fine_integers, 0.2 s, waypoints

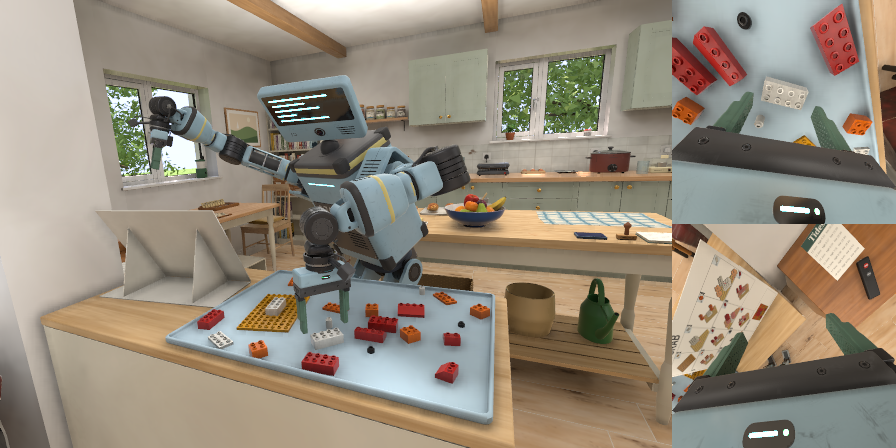R 644 -341 387, 25 -3 -97, -9 -100 1, 110. L 482 477 53, 0 0 -100, 98 -19 0, 82. Base. Camera 839 1057 407, -56 -81 -21, -82 58 -5
64373,-34080,38730,30941,-1340,3981,11000,48171,47701,5348,24242,19981,48,8163,0,0,0

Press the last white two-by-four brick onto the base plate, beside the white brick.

64381,-34122,38705,30941,-1345,3971,11000,48107,48537,4919,24762,19433,152,8163,-8,6,0
